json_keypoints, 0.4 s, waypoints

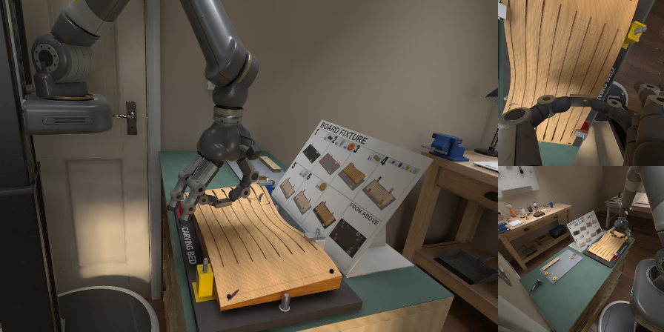R 335 -462 124, 0 0 -100, -100 -8 0, 32, tips 0 -29 158, 30 100 173, 0 26 160, -30 100 173. Base. Camera 71 -995 407, 49 81 -32, 87 -49 9
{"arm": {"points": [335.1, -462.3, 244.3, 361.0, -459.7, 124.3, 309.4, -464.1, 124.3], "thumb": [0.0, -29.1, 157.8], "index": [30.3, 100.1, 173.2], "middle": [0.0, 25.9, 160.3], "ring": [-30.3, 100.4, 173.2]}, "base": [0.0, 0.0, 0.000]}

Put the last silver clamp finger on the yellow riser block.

{"arm": {"points": [266.5, -569.7, 240.0, 284.6, -573.3, 120.0, 247.9, -567.5, 120.0], "thumb": [0.0, -26.4, 156.8], "index": [30.3, 100.2, 173.2], "middle": [0.0, 21.1, 158.7], "ring": [-30.3, 100.1, 173.3]}, "base": [0.1, 0.0, 0.000]}
